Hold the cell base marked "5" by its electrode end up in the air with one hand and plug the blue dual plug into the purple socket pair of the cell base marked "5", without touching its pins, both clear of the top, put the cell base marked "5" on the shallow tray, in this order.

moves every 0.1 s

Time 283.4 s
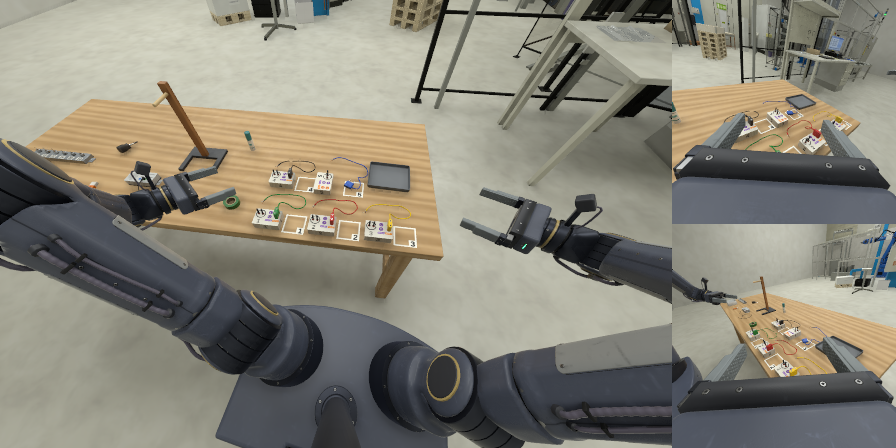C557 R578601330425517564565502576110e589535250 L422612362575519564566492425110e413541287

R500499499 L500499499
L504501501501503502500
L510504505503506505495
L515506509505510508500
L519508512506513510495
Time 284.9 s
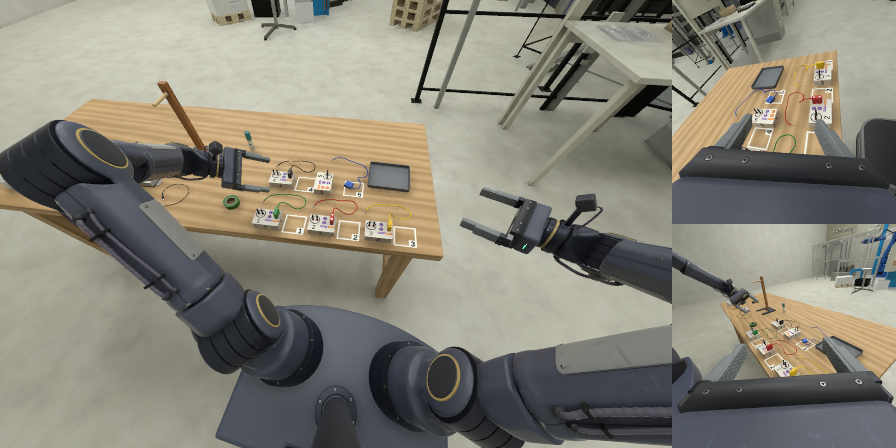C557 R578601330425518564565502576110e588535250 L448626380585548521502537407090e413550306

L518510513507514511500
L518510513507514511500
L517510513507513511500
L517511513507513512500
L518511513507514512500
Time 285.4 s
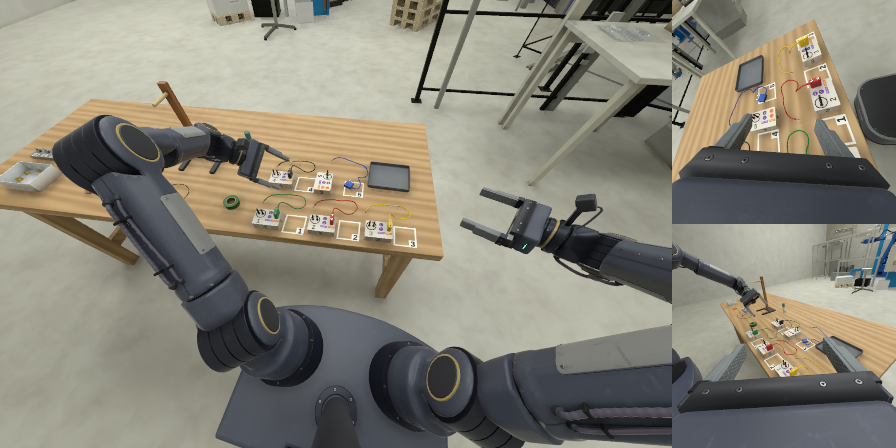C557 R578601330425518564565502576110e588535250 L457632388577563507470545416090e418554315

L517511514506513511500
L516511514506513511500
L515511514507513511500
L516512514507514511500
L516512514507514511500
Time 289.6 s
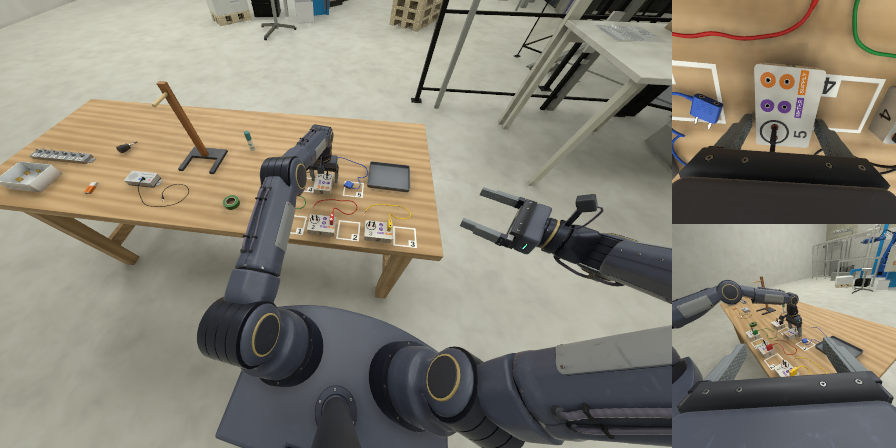C557 R578601330425517564565503576110e588535249 L487678425501600507401500514090e467596348

hold
L500499498500500500460
L500499499500500500460
L500499499500500500460
hold
L499499499500500499460
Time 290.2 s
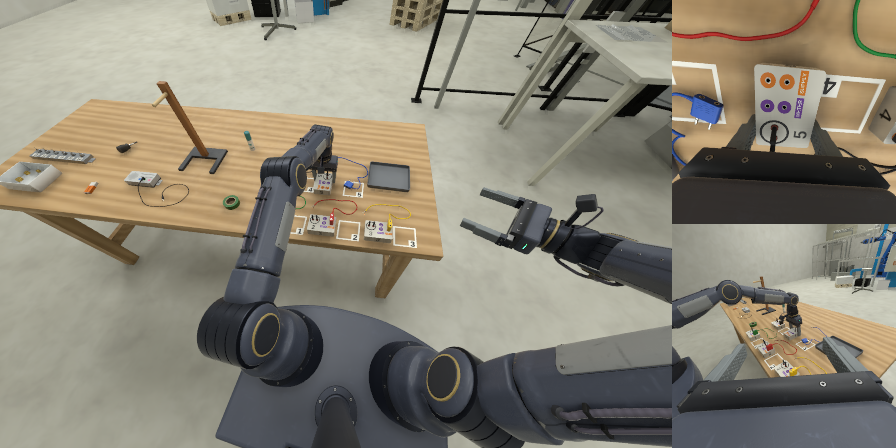C557 R578601330425517564565503576110e588535249 L487678425501600507401500514070e468596348

L499499499500500499460
L499499499500500500490
L500499499500500500490
L500499499500500500490
hold
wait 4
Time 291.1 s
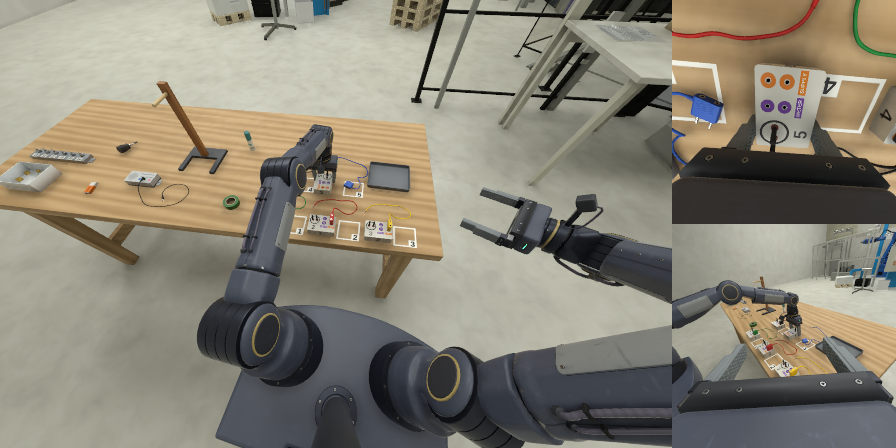C557 R578601330425517564565503576110e588535249 L487678425501600507401500514070e467597348

L498498498500495500500
L496497498500489500500
L495497499500484500500
L494497499500482500500
L494498498500481500500
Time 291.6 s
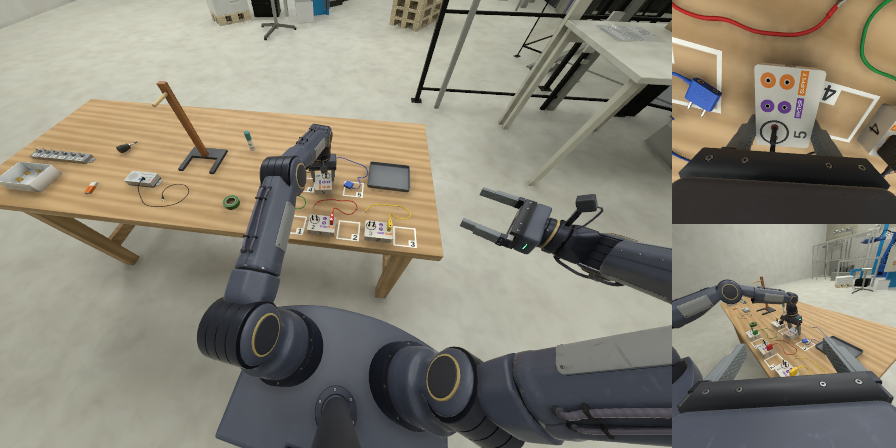C557 R578601330425517564565503576110e588535249 L485677425500600507400500493070e467596348

L494498498500480500500
L495498498500481500500
L494498497500481500500
L494499497500481500500
L494499497500481500500
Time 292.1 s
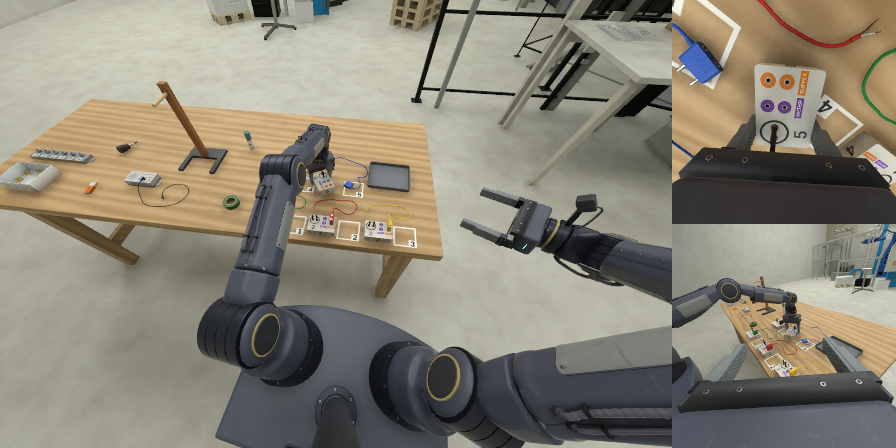C557 R578601330425517564565503576110e588535249 L483677424497600506408500461070e467594347

L495499496500481500500
L495499496501481500500
L495499496500481500500
L495499495500481500500
L496498495500481500500
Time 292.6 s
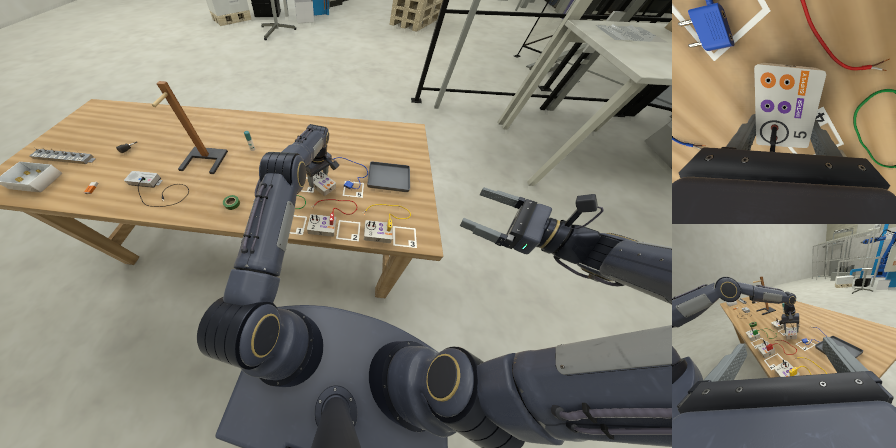C557 R578601330425517564565503576110e588535249 L480677422495600505430500428070e468592347

L496498495500481500500
L496499495500481500500
L496499495500481500500
L497498494500481499500
L497499494500481499500
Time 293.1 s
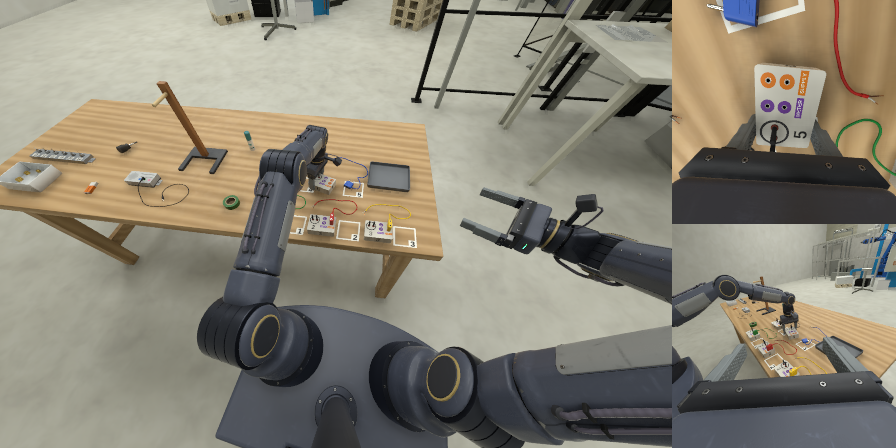C557 R578601330425517564565503576110e588535249 L478677420494600503459500409070e468590346

L497499494500481500500
R498501501500501500500 L498500494500482500500
R490506510498505500500 L498500494500482500500
R481512522495509499488 L498500495500482500500
R473516532491512499500 L498500495500484500500
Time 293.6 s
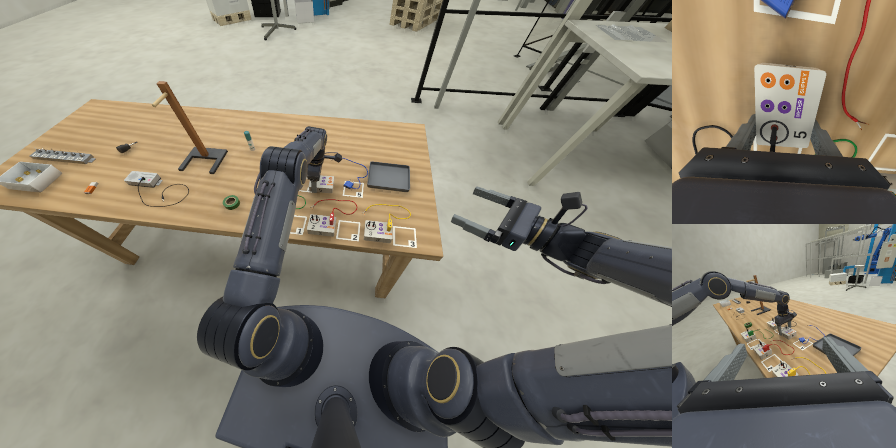C557 R574604335429520568570505571110e587534250 L477678418493600501493500400070e469588346

R470520538488513499476 L499501496500486500516
R470522540486513499500 L499500497500489500500
R473522539485512498474 L499499497500492500500
R474522538484512498500
R473522539484512497489 L500499499501499500500
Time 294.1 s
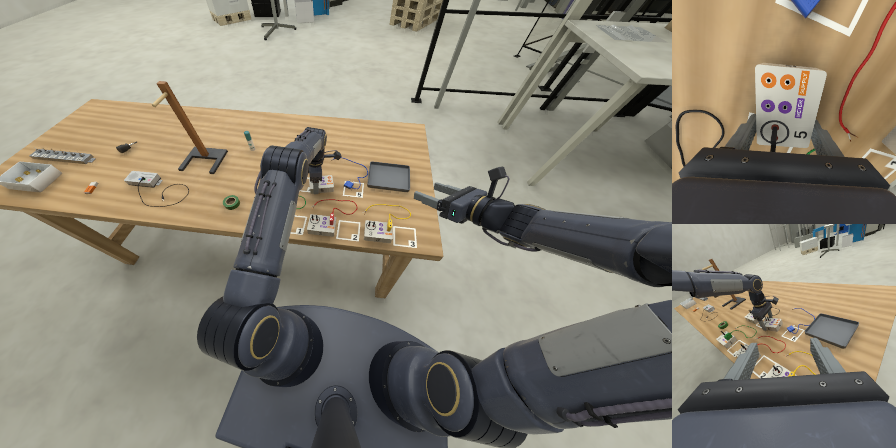C557 R559616356446540574584519551074e585535259 L477678416493600499511500401079e470588346

R473523539485512496500
R473523538486512494488
R473524538487512494500 L500499498500500496500
R472525539489514493500 L501498499501500492500
R472525537492515493500 L501498499501500488500
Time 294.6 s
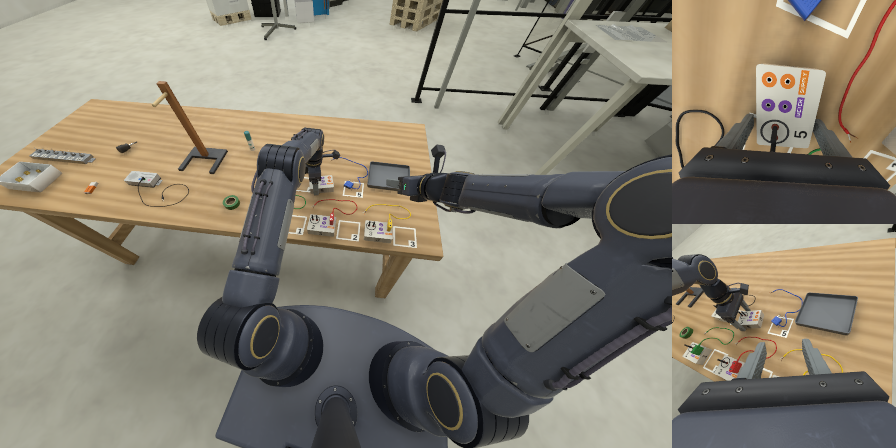C557 R545629377467563571594520526051e574539279 L477678416499600500512500401086e468586345

R473524534494515493500e478519541 L504497499502500485500
R474525532495515493500e472522540 L503496499502500483500
R473525534497517492500e459525540 L504495499502500481500
R471526532499518492500e450528537 L503497499502500481500
R472526531501519493500e448532534 L502497500503500481500
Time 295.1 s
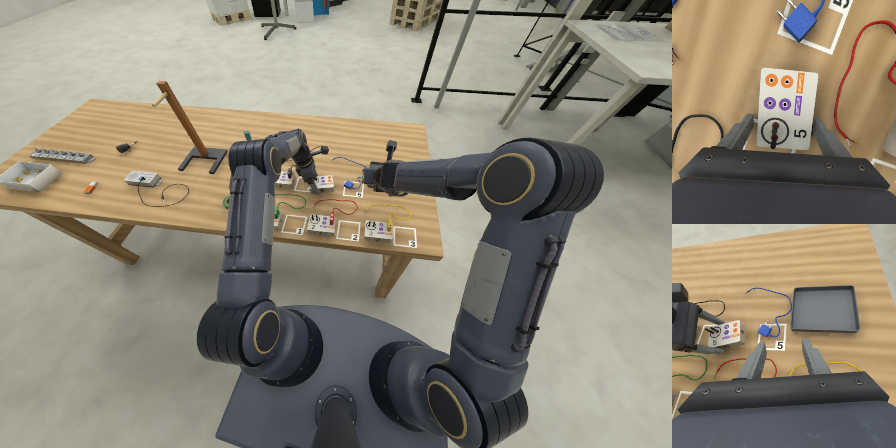C557 R531644395497571570600508496051e556550299 L479676416530595504512500401086e454583345

R475526529502519494500e449536530 L503498499502500481500
R477525526503518494500 L503498499502500481500
R478524523504518494500 L504499498502500482500
R479525522505518495500 L503499498502500482500
R481524520506516496500 L503499499502500484500
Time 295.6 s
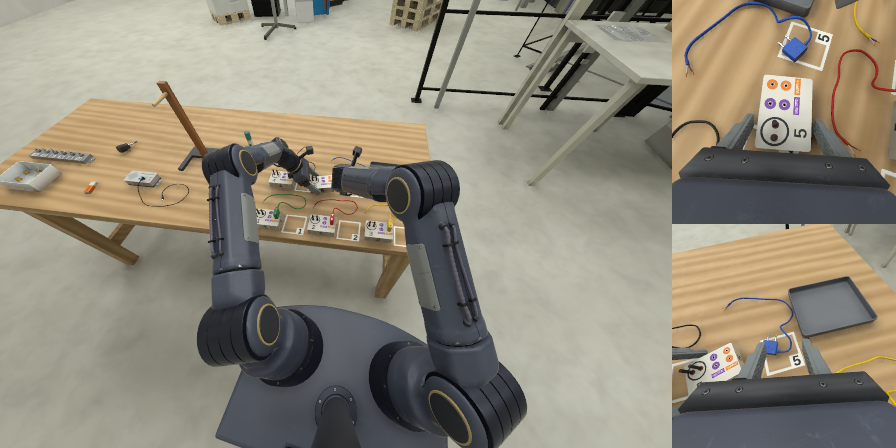C557 R518658409528567569593499464051e532572312 L481676416560580507512500401086e439588345

R484524518507514497500 L503498500502500486500
R487521514507511497500 L503498499501500489500
R492518510507508498500 L502499498501500492500
R496510505505504499500 L502498499501500495500
hold
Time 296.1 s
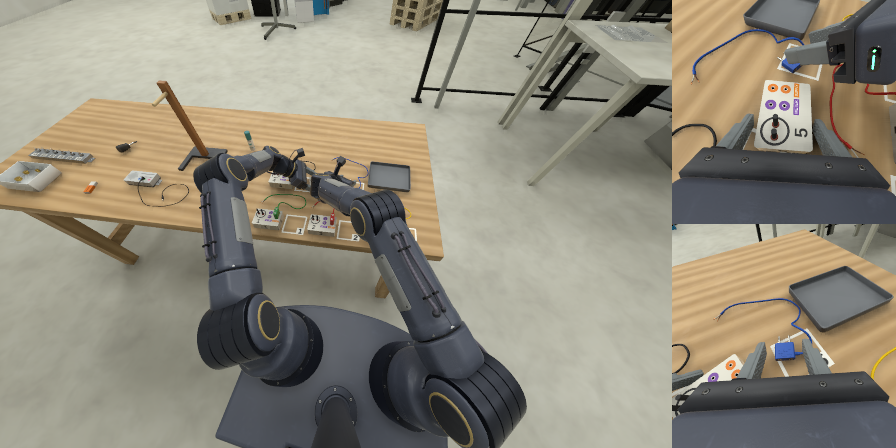C557 R512668416543558569585500447051e520594316 L482676416573567509512500401086e432595345

R500499499
hold
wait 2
L501499498
R501499497 L502499498
hold
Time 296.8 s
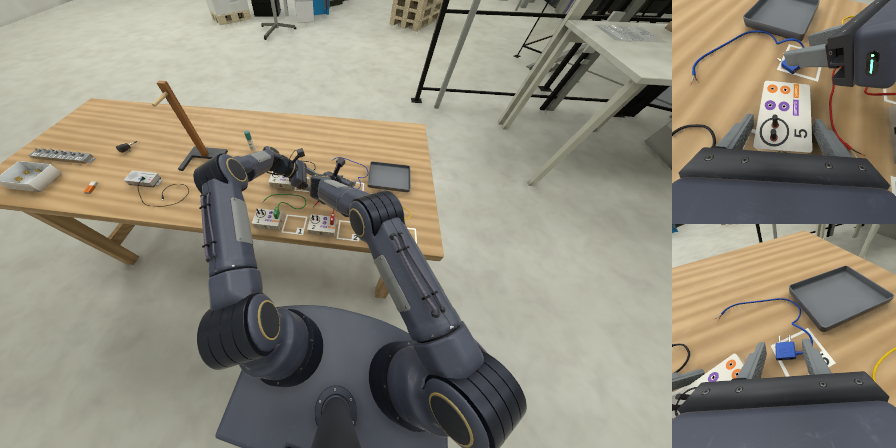C557 R512668416543557570585500447051e520594316 L482676416574567509512500401086e432595345

R501498498
hold
hold
R504505504
R506511508 L500500498
R506514507 L500500499500501500500
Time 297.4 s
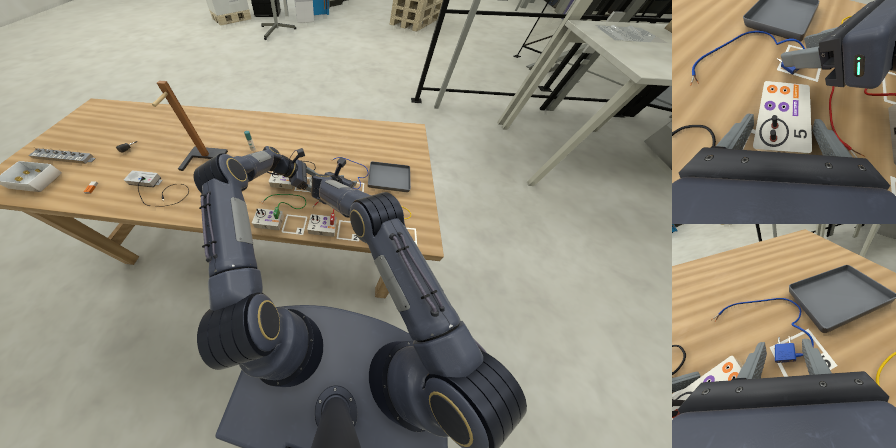C557 R513671417543558569585500447051e521597317 L482676416574567509512500401086e432595345

R505511505 L500500499
R503509503
R502507501
R502503500 L500499498
hold
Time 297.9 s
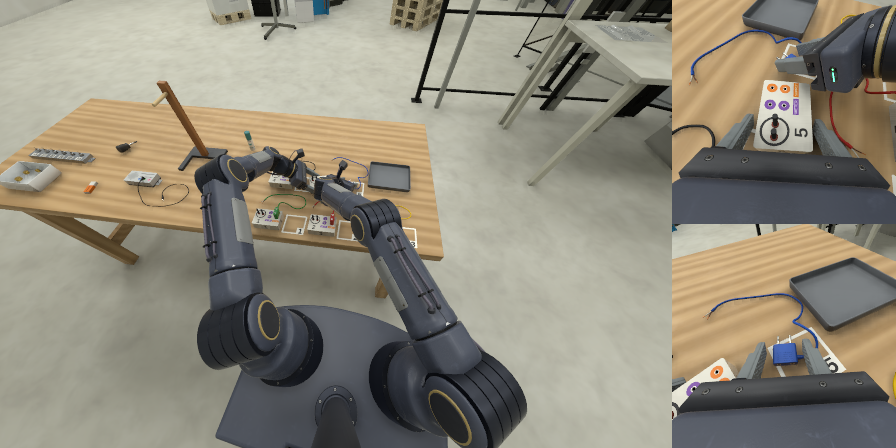C557 R515676420543558570585500447051e521603318 L482676416574567508511500401086e432595345

hold
R501499499501500500460 L501499499500500500460
R501499499501500500460 L501499499500500500460
R500499498500500500460 L501499498500500500460
hold
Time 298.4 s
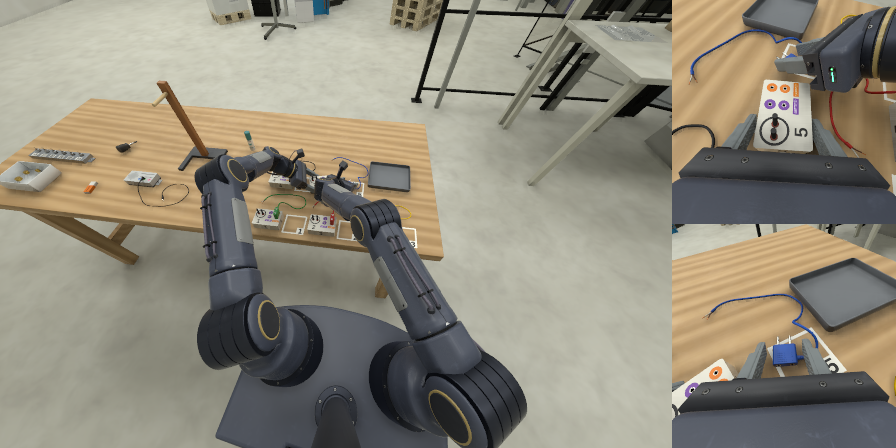C557 R515676420543557570585500447051e521603318 L482677416574567508511500401077e432595345

R501498498500500500460 L500499499500500500460
R501499499500500500490 L501499499500500500490
R501499499500500500490 L501499499500500500490
R501499498500500500490 L501499499500500500490
hold
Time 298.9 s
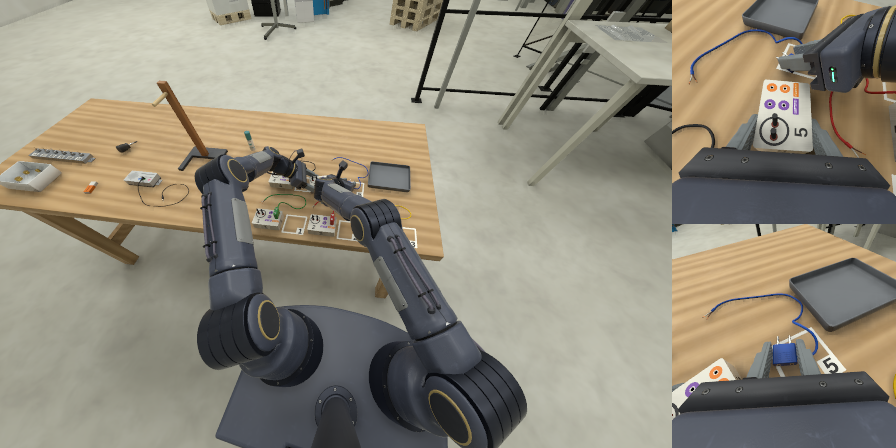C557 R515676420543557570585500447034e521603318 L482677416574567508511500401070e432596345

hold
hold
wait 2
R501489499500501504500 L501492498
R501479498499502509500 L501485498501500500500
R502472498498503514500 L502478498
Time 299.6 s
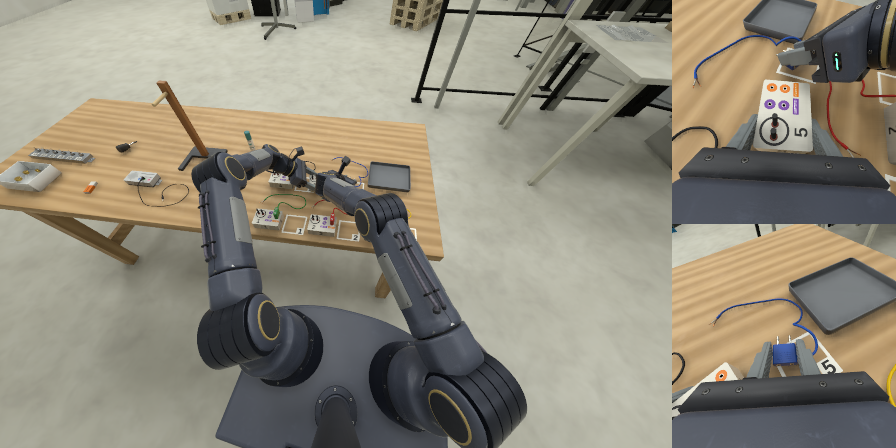C557 R515670419540561568584507446034e523598318 L482673416574567508511500401070e432593344

R503472497497503517500 L503475498
R503471497497503519500 L504473498503501501500
R504472496497503519500 L504474498507502502500
R504472496497503519500 L506474499509503502500
R504473495497503519500 L507475498509503502500
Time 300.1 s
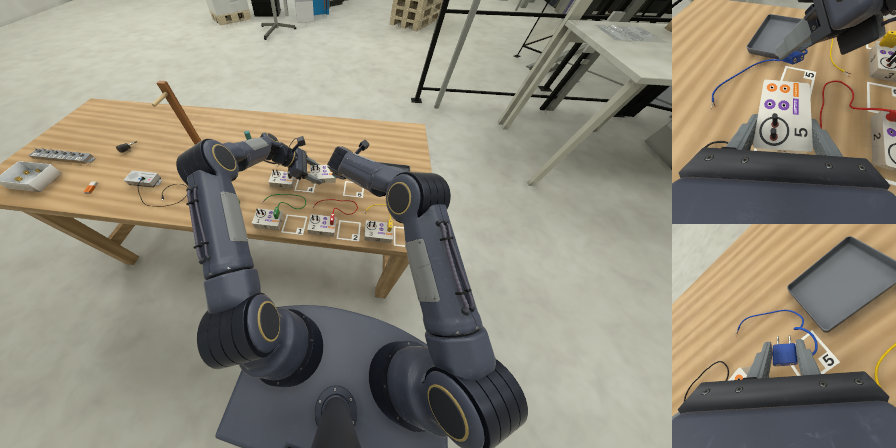C557 R516656418520575563574531440034e538581318 L484660416572568513508511401070e431582341

R505473494497503518500e528479496 L508475498509503502500
R506472494498503519500 L510475497509503502500
R506473493498503519500 L511476497509503502500
R507475493497503518500 L512478496509503502500
R507474492497503518500 L514478496509503502500
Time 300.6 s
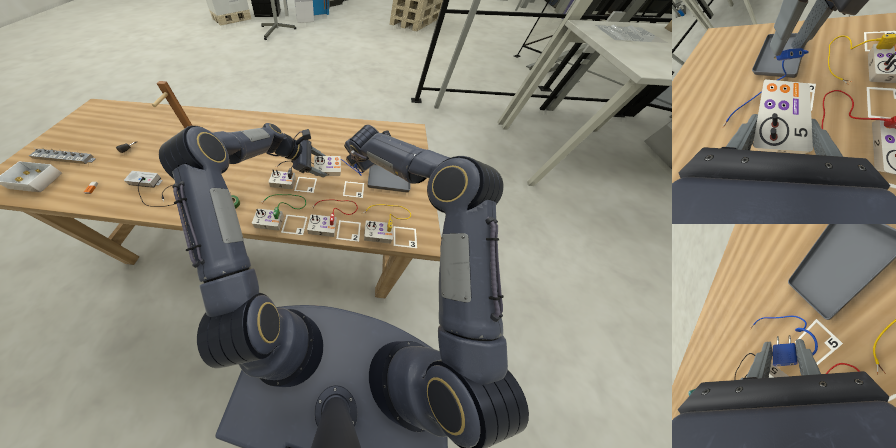C557 R519642415496581559556550434034e554571315 L490648415571568520502527404070e431572336

R507474491497503519500 L515478496510503502500
R507475490497502519500 L515480495509503502500
R508475490497503519500 L516480495509503502500
R508476489497503518500 L518482494509503502500
R508476488498503519500 L518483494509502502500
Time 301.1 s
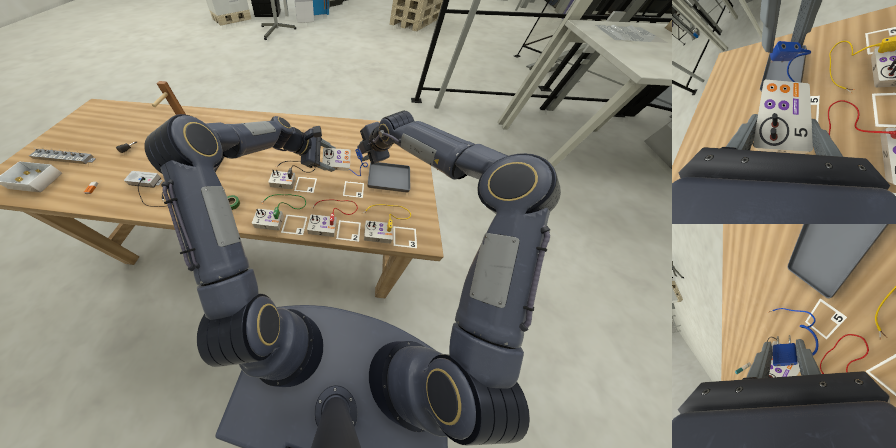C557 R523629411472578556532562429034e572566310 L498638413569566528495543410070e433563331

R508477487498503519500 L518484495509502502500
R508477486497503519500e536506489 L518485495508502502500
R507478485497502518500e538513490 L516487495507502502500
R506480484497503518500e536514490 L515489495507502502500
R501483486497503518500e529513492 L513490495506502501500
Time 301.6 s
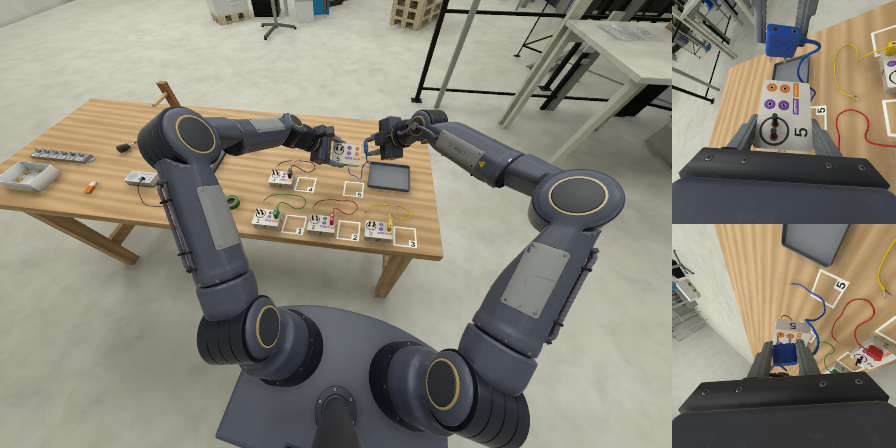C557 R526618403450567555506565424034e591568303 L506632411568565535490555417070e435558328

R494488488498502517500e523516496 L512492495506502501500
R489496495498502514500e515522503 L510493496505502501500
R487503501498502512500e509526508 L509494496504501501500
R489504504499501510500 L507495498503501501500
R491504503499501508500 L506496497503501500500
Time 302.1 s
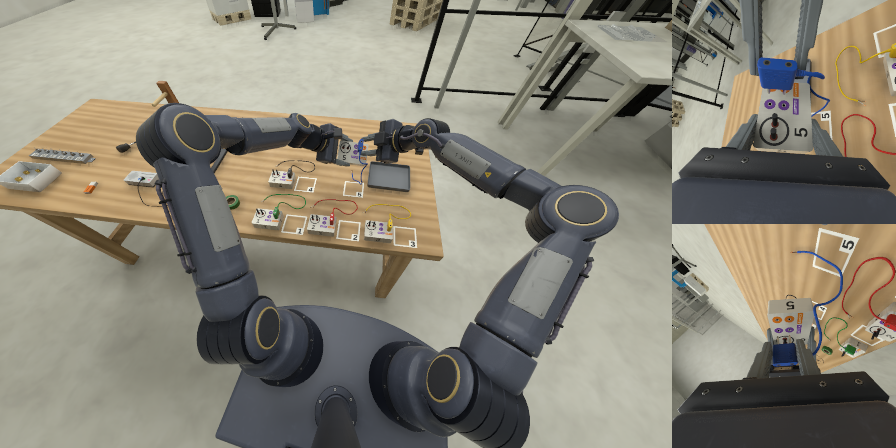C557 R520617403437556554488562422034e598578304 L511629409568563538487561422070e436556327

R496501501500501504500 L503497498
hold
L500498499500500500500
R500500499
hold
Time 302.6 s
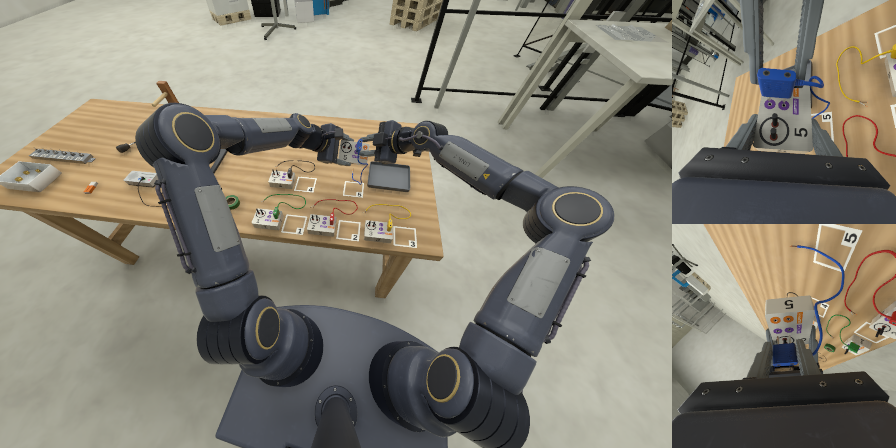C557 R520617403436555555487562423034e599580304 L512628409568563539487562422070e436556326

hold
R499499499
hold
hold
hold
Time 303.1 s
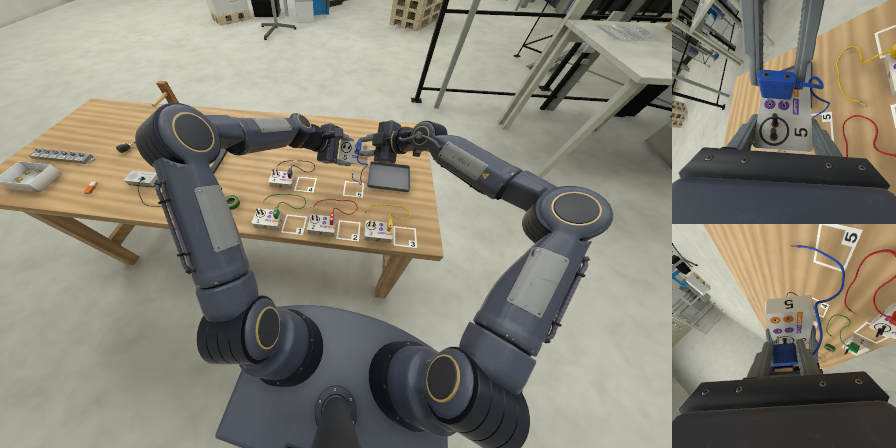C557 R519617403437555555487562423034e598580305 L512628409568563539487562422070e436556326

R500501500
R500504501
R500505503
R500504503
R499505504
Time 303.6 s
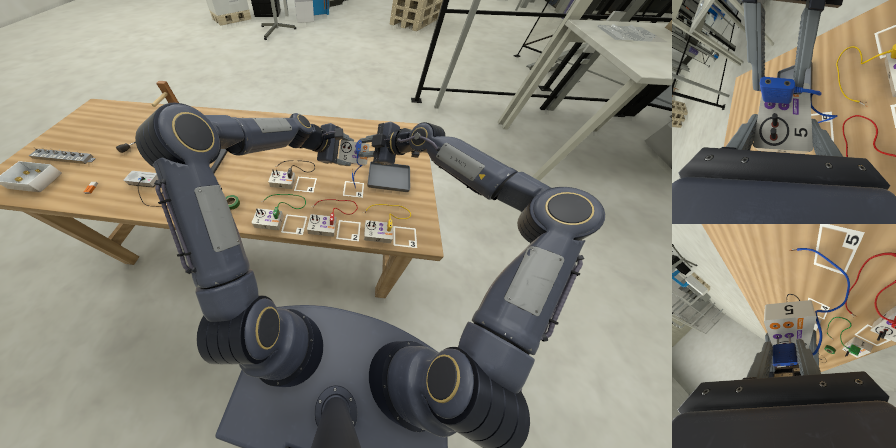C557 R519620405436555555487562423034e598581306 L512629409568563539487562422070e436556326

R499508505
R499509507
R500510508
R499511508
R500511507
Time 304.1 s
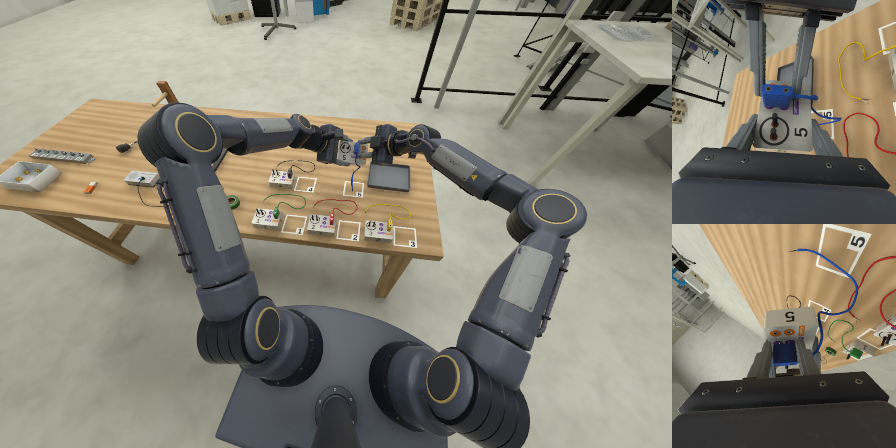C557 R519624408435554554487562422034e596586309 L511630410566564540488561422070e437556327

R501510507 L504494494
R500509506
hold
hold
hold
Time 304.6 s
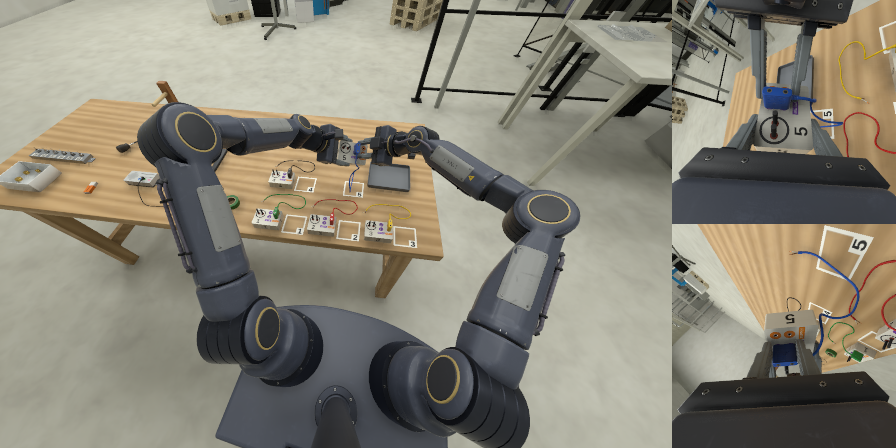C557 R519625409435554554487562422034e596588310 L511630410566564540488562422070e437556326

R500503502
R500499499
R500495495
R500494493
R499493494
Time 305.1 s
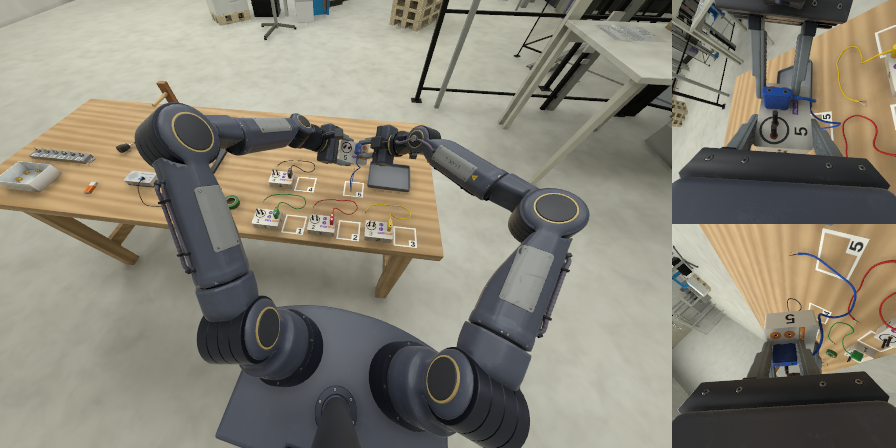C557 R520624408437555555486562423034e596585308 L512628409568563539487562422070e436556326

hold
hold
hold
hold
hold
R500499499500500500500
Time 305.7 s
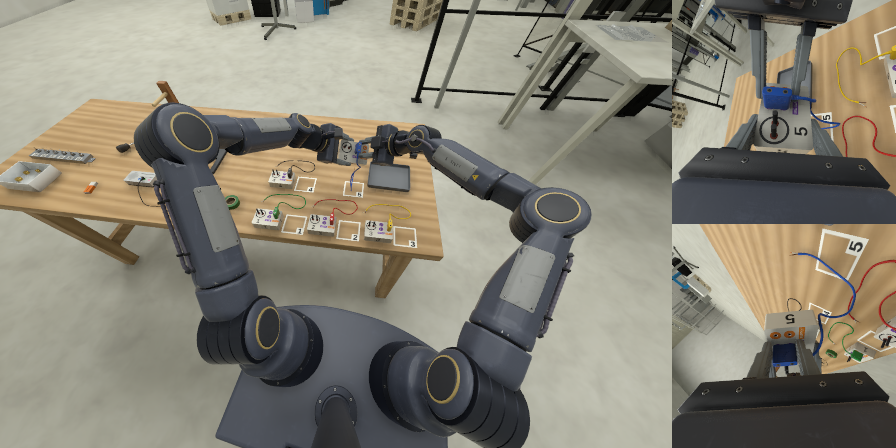C557 R520623408437555555486562423034e596584308 L512628409568562538487562422070e436556326

hold
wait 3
R500499499
hold
hold
hold
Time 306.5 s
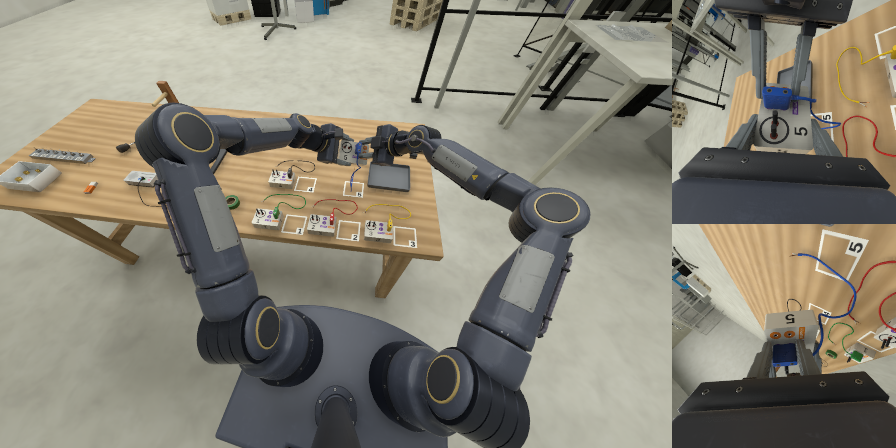C557 R520624408437555555486562423034e596585308 L512628409568562539487562422070e436556326

R500499498500500500517
hold
hold
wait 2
R500499499
R503496496
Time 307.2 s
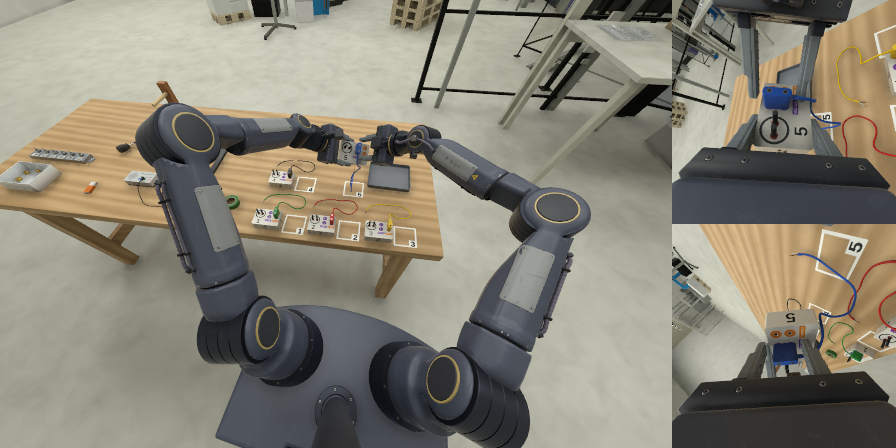C557 R520623408437555555486562423051e596584308 L512629409568563538487562422070e436556326

R511488486500499501500
R520482478501498500500
R527481473503497497500
R529485474504496493500 L505501499
R529489475506494489500 L515508499499499499500
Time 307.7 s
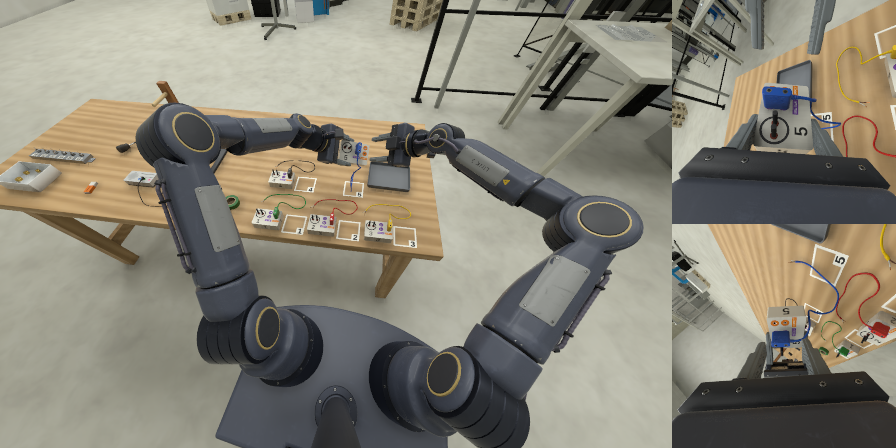C557 R530616398438556555492565424051e606578298 L513629409568563538487562422070e437556327

R528492477507493486500 L526515500496496498500
R528494477508493486500 L532519500491493495500
R528495476508492486500 L536521500488490492500
R528497476508492486500 L535523502487489491500
R527497477508492486500 L535524503487489491500
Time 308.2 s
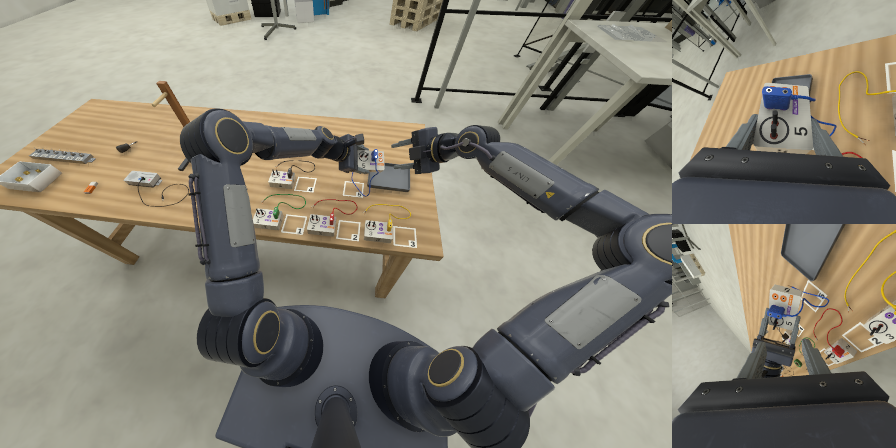C557 R545613385446563556520574436051e614572283 L530640410569562537504548412070e448563335

R527498477508492486500 L534524504487489491500
R528499477508492486500 L533526506487489491500
R527500478507493487500 L531525508487489492500
R525501479507493487500 L530526511487489491500
R522501481507494488500 L528526513487490491500
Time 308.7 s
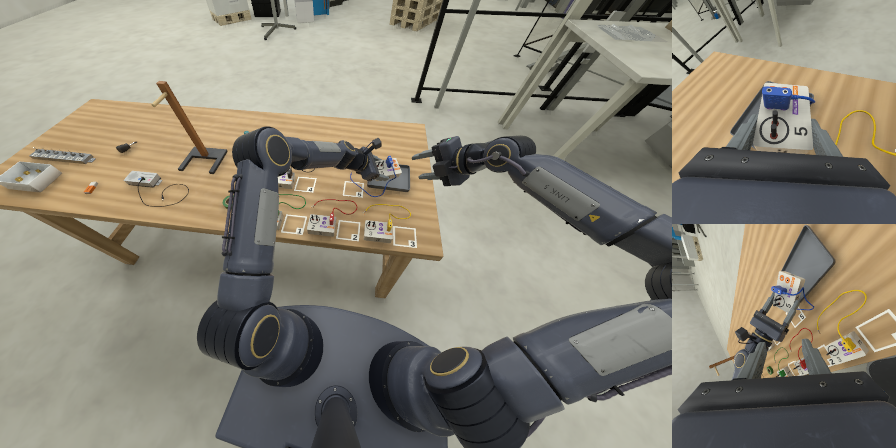C557 R560613374455568558547574451051e620569269 L547654414571560536528522407070e463576342

R519501484506495490500 L523525515488490492500
R516501486504495492500 L519522516489490493500
R512501490503497494500 L514519515491492494500
R505500495 L510516514495495496500
L505511512498498498500
